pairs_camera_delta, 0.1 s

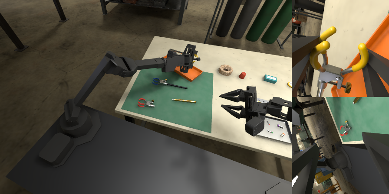R 306 19 579, -69 -13 71, 39 75 53, 50. L 281 -230 866, 56 -27 78, -18 88 43, 46. Camera 639, 0 -63 -78

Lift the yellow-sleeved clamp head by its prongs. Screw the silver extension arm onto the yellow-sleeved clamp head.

R: position x=+0 y=+0 z=+0 rotation rx=+0.0 ry=+0.0 rz=+0.1 grip=-1 | L: position x=+1 y=-2 z=+4 rotation rx=-3.3 ry=+1.7 rz=-1.8 grip=-10
